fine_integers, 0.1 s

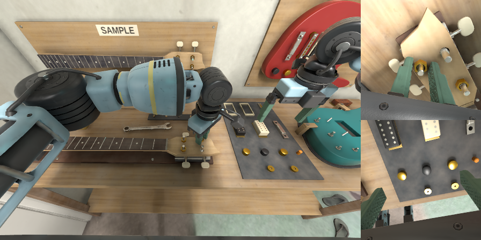R 479 -309 1016, 0 0 -100, -1 -100 0, 110. L 465 -74 925, 0 1 -100, -71 71 0, 24. Base. Camera 200 0 1295, 69 0 -72, 1 -100 0
47918,-30892,101586,31408,-86,-21,10954,46478,-7365,92542,-12051,28999,89,2407,0,0,0

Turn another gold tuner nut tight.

47925,-30889,101586,31408,-87,-21,10914,46481,-7365,92642,-17597,26024,91,7,9,17,0
